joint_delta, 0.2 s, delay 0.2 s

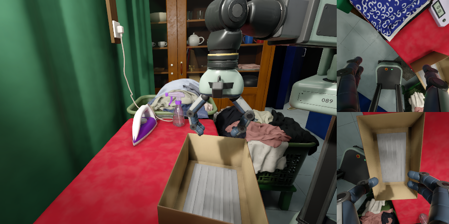R joints 22 94 33 0 -94 34, 471 -337 206, 0 0 -100, 56 -83 0, 59, tips 0 -39 138, 12 38 139, -12 38 139. L joints -19 99 241 0 -99 109, 668 -39 281, 0 0 -100, 0 -100 0, 126, tips 0 75 145, 12 -74 147, -12 -74 147. Torso joints 630. Camera 774 -126 386, -57 -75 -34, -79 61 -4

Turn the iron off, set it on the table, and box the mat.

R500502501500496500501t500499500i500501500m500500500
